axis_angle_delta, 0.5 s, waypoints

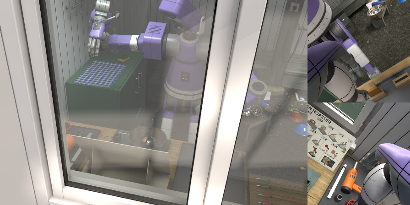R 284 -424 477, 0 0 -100, 100 0 0, 96, tips 15 -12 123, 21 106 124, 4 106 125, -13 107 122. L 339 152 114, 0 0 -100, 100 0 0, 29, tips 15 -25 125, 21 -69 126, 4 -68 126, -12 -69 121. Base. Camera 1697 146 1087, -84 -16 -51, -22 97 5

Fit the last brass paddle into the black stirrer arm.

right position: -0.1 0.0 0.0; rotation: -0.71 0.69 -0.13 0.3
left position: 0.0 0.0 -2.8; gripper: 2.9; thumb: 0.0 -0.1 0.0; index: 0.0 0.0 0.0; middle: 0.0 0.0 0.0; ring: 0.0 0.0 0.1
base: 0.0 0.0 0.0
